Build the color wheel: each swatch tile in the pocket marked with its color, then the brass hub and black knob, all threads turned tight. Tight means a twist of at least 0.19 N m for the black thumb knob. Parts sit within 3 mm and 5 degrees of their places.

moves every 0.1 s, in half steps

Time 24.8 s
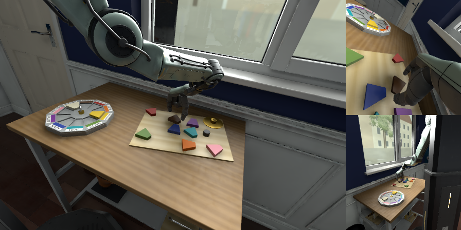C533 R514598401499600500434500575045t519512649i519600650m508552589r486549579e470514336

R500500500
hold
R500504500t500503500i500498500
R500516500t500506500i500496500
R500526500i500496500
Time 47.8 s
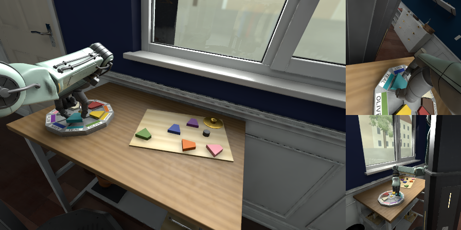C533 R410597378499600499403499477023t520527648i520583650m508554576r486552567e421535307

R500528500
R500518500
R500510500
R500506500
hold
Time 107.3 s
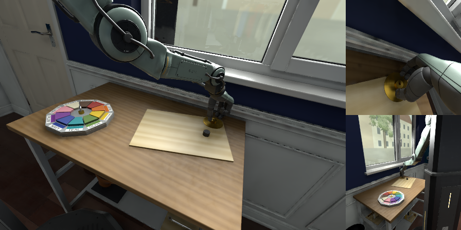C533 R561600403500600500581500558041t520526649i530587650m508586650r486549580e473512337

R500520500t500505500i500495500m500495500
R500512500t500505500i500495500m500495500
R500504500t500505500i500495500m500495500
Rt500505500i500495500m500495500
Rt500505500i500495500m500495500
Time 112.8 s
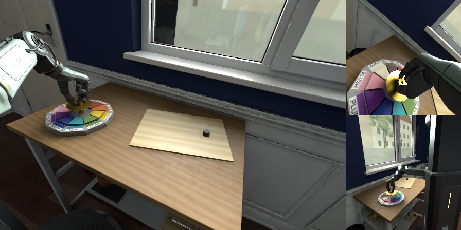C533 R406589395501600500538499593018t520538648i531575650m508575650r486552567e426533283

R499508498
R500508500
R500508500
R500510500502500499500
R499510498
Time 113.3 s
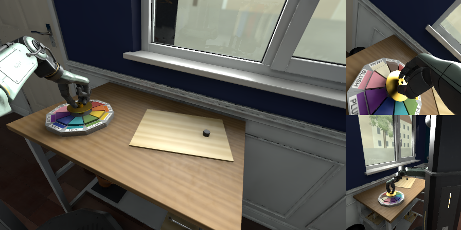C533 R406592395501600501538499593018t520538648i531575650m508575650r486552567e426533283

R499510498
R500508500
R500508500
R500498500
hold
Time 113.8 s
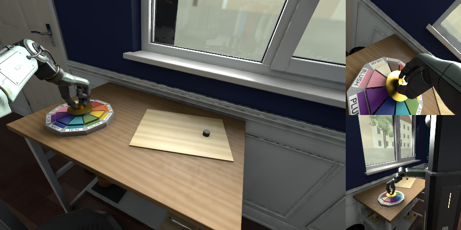C533 R406593395501600501538498593018t520538648i531575650m508575650r486552567e426533283

hold
hold
hold
hold
hold
R500502500
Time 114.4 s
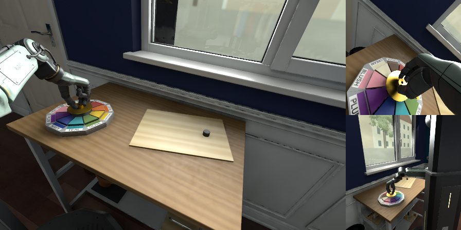C533 R406593395501600501538498593018t520538648i531575650m508575650r486552567e426533283

R502506499
R502510499
R500510500
R500508500498500501500
R500508500
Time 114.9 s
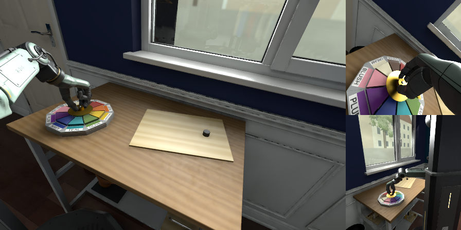C533 R406595395501600501538499593018t520538648i531575650m508575650r486552567e426533283

R500510500
hold
hold
hold
R500500500t501511497i499494498m500494497
R500500500500502500500t500503499i500498499m500498499
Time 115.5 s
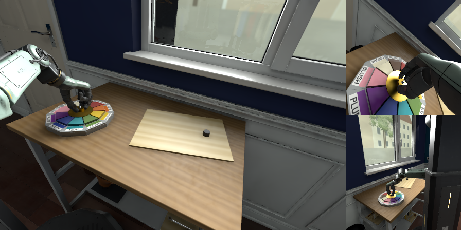C533 R406597395501600500538499593018t520538648i531575650m508575650r486552567e426533283

Rt500499500i500501500m500501500
hold
R500498500i499501500m500501500
R500496500t500499500i500501500m500501500
R500488500t500497500i500503500m500503500
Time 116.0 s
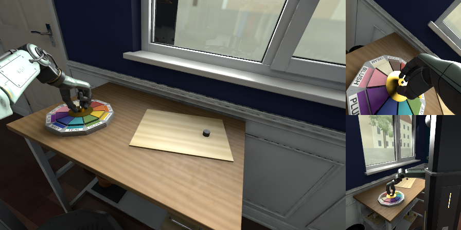C533 R406597395501600500539499592023t520535649i531577650m508577650r486552567e426533284

R500478500500498500500t500493500i500508500m500508500r500498504
R500468500t500490500i500510500m500510500r500497507
R504462500t500491500i500509500m500509500r500497508
R517474500498500501500r500499507
R534492500r500500505
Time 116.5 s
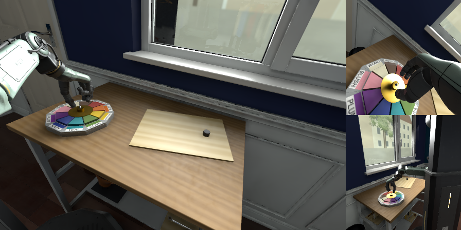C533 R409589395501600500538500593045t520524649i531589650m508588650r486548577e425533283

R561500499498502501500
R583500495497504499500r500500502
R593500493
R593500493497502499500
R593500493
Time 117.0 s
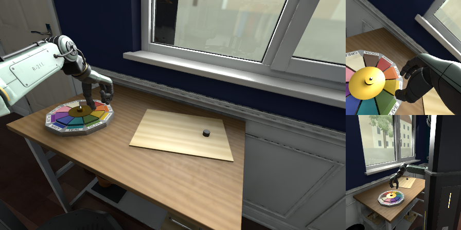C533 R432589393500600497539502592046t520524649i531589650m508589650r486548579e419532280

R596498494499502498500
R597500492497504499500
R597500492
R601500490499502498500
R604500487499504498500
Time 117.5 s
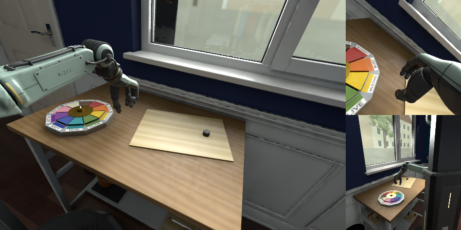C533 R459589391500600496541504591046t520524649i531589650m508589650r486548579e412533286

R606498486
R605500485501502497500
R606500482502504499500
R604500483
R605500485501502497500
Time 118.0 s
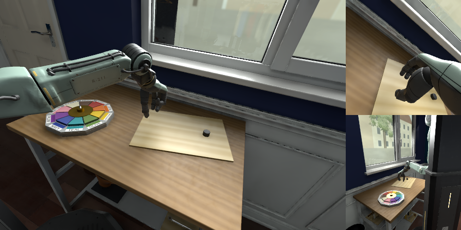C533 R489589387499600498544502590046t520524649i531589650m508589650r486548579e417535299

R605500485501502497500
R603500483499504498500
R603498483499504498500
R603498485502504499500
R603500485
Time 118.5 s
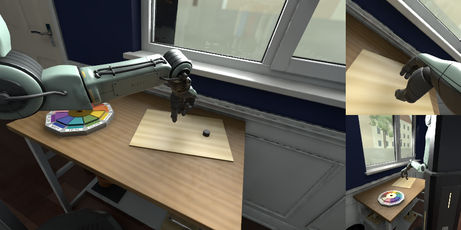C533 R518589383499600499546501589046t520524649i531589650m508589650r486548579e432534309

R603502485501502497500
R603508485501504497500
R597520485
R585534488
R567540492499502498500
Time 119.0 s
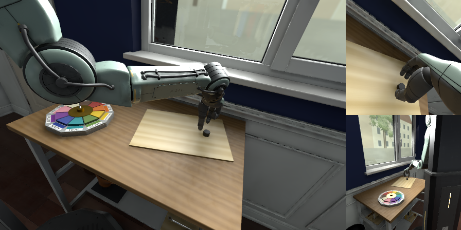C533 R544595379499600500548500588046t520524649i531589650m508589650r486548579e454528316

R541532495
R516518498
R504506499
hold
hold
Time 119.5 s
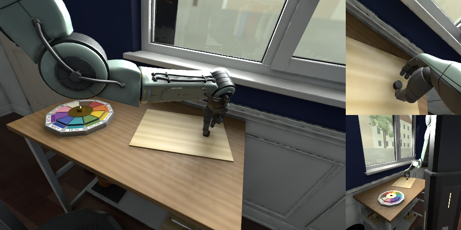C533 R548598378500600500548500588046t520524649i531589650m508589650r486548579e459525318

hold
R499514503t500503500i500498500m500497500
R499526503t500505500i500495500m500495500
R500528500t500505500m500495500
R499522498t500505500i500495500m500495500
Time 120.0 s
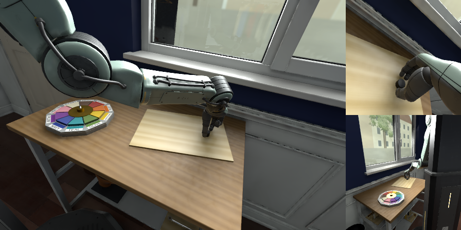C533 R548603378500600499548500588037t520528649i531584650m508584650r486548579e460525318

R500512500t500504500i500495500m500495500
R500504500t500504500m500495500
Rt500504500i500495500m500495500
Rt500504500i500495500m500495500
Rt500504500i500495500m500495500
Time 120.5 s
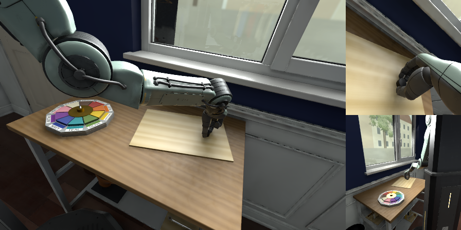C533 R548604378500600500548500588025t520533649i531577650m508577650r486548579e460525318

Rt499500500i500495500m500500499
Rt500502499i499500500m500498499
Rt500507498i499499499m500496498r500500499
Rt501512497i499497498m500494498r500500496
Ri500496499
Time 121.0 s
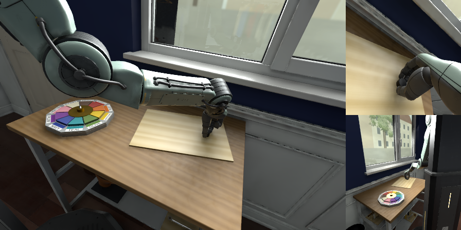C533 R548604378500600500548500588023t520534648i531576649m509576650r486549577e460525318

Rr500500496
Rr500500497
R500498500i499496499m499494498r500500497
R500488500r500501497
R500474500r500501497
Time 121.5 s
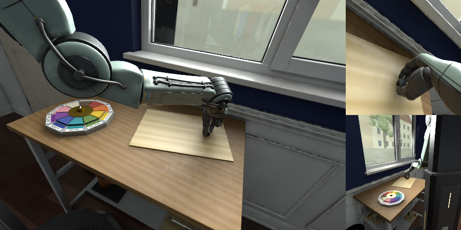C533 R548602379500600500548500588023t520534648i531576650m508576650r486549572e460525318

R496450501t501511498r500501497
R490430502500498500500i499495499r500501497
R471438502500490500500m500494498
R449460506501480502500t500513497m500493498r500501498
R424484509501470502500i499494498r500502499
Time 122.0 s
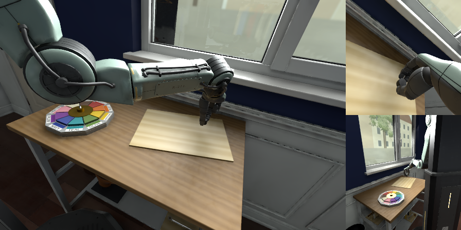C533 R540588380501600500539500592022t520535649i530576650m508576650r486551568e454528316

R409496513501462502500
R399500514499458503500
R396500513498456501500
R396502513501456502500
R394502514501456502500
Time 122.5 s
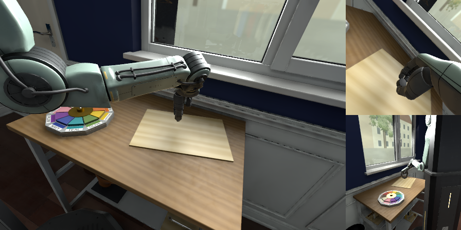C533 R512588383501600500500500600022t520535649i530575650m508576650r486552568e441532313

R396502513501454502500
R396502513499454503500
R394502514499456503500
R394502514501456502500
R396502513501454502500
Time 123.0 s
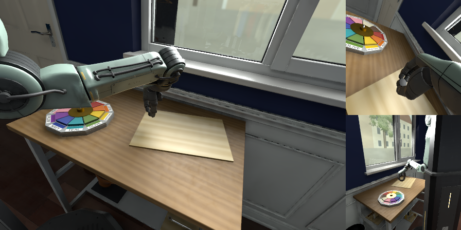C533 R486588386502600500463501593022t520535649i530575650m508576650r486552568e431534310

R396502513499454503500
R396502513500456504500
R394500514501456504500
R394500514501456502500
R393502512501456502500
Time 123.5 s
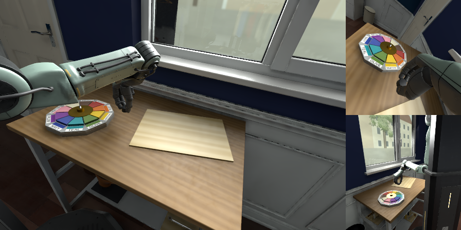C533 R455588390502600500426501567022t520535649i530575650m508576650r486552568e425534308

R395502511501454502500
R396500513499454503500
R395500515499456503500
R394502514501456504500
R396502513501456504500
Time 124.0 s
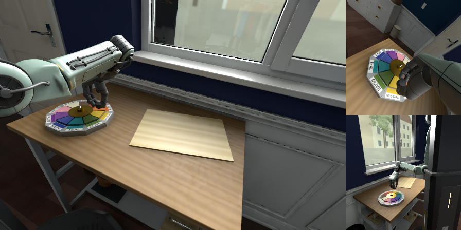C533 R426588393501600500405501531022t520535649i530575650m508576650r486552568e423534309

R398500512501458502500
R411500512501464502500
R426502508499472503500
R452500507500482504500
R476500505501490504500
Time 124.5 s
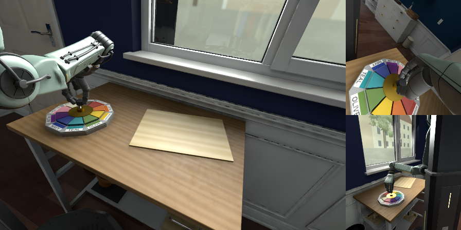C533 R407588395501600500400501505022t520535649i530575650m508576650r486552568e422534314

R492500501
R497500499
hold
hold
R500502500
R499504498
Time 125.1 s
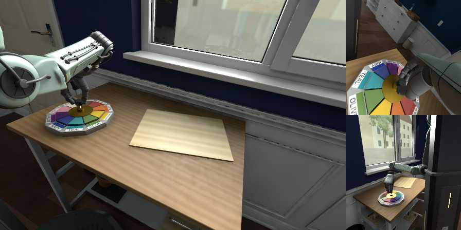C533 R407588395500600500400500504022t520535649i530575650m508576650r486552568e422534315

R499506498
R499508498
R500510500
R500510500
R500510500
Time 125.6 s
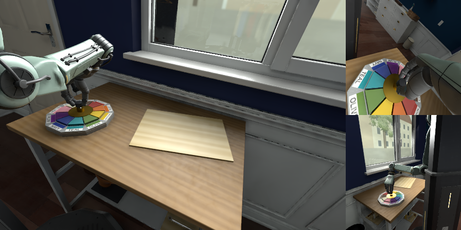C533 R406591395500600500400500504022t520534649i530575650m508576650r486552568e422534314

R499510498
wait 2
R500500500
hold
Rt500507498i500497499m500496498
R500500500500498500500t500501500i500499500m500499500
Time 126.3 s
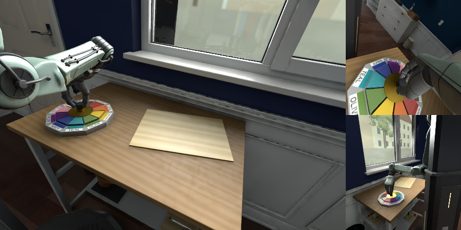C533 R407592395500600500400500504023t520534649i531575650m508576650r486552568e422534314

Rt500499500i500501500m500501500
hold
Rt500499500i500501500m500501500
Ri500501500m500501500
R494498500t500496500i500505500m500505500
R480496503t500493499i500508500m500509499r500498505
R474498499500502500500t500493499i500508500r500497508
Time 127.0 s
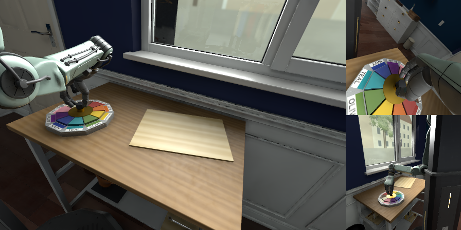C533 R405592395500600500400500503037t520526649i531581650m508582650r486552569e422534314

R480498486m500504500r500497508
R481498477t500503499r500499506
R475500479t501507499r500499504
R469500490t501510499
R467500504t499512499r500500502
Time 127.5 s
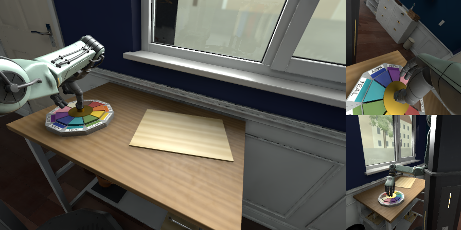C533 R399592391500600500400500504049t522518649i531586650m508586650r487548579e420534310

R473500519t497513499r500500501
R481498530t495511499
R492498535t493505500
R505500532t493500500
R516500526t496497501
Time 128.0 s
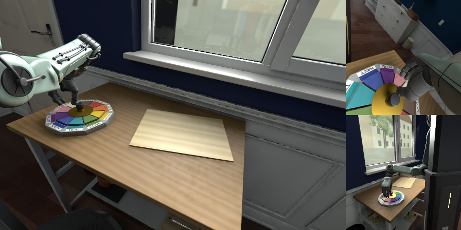C533 R395592397500600500400500504033t519534648i531586650m508586650r486548580e420534315

R523500517t498495501
R529500509t499493501
R530502495t501492501
R526502484t502491501
R520502473t505491502
